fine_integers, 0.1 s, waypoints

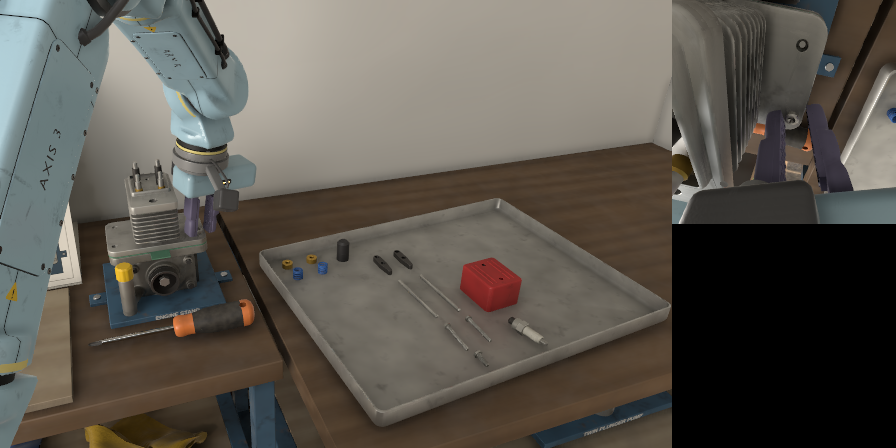R 539 -242 103, 4 14 -99, 37 -92 -11, 17. Base. Camera -201 -146 507, 81 -33 -48, -36 -93 3
53893,-24230,10341,-29544,-5694,-1054,1743,0,0,0

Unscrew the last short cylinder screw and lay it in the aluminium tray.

54454,-24252,10345,-29525,4964,-231,1744,1,-26,-11
